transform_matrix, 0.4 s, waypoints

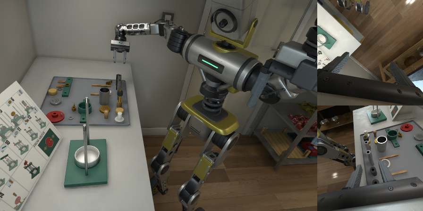R 107 -577 183, 45 64 -63, 82 -57 0, 44. L 415 342 535, 0 0 -100, 0 100 0, 110. Base. Camera 813 385 739, -62 -53 -57, -72 67 17
right matrix: 0.354 0.822 0.447 0.107 0.516 -0.570 0.639 -0.577 0.780 0.005 -0.626 0.183; gripper: 0.044
left matrix: -1.000 -0.001 0.001 0.415 -0.001 1.000 0.000 0.342 -0.001 0.000 -1.000 0.535; gripper: 0.110
base: 0.000 0.000 0.000

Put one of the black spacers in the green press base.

right matrix: 0.365 0.783 0.504 0.093 0.458 -0.622 0.635 -0.596 0.811 -0.002 -0.585 0.115
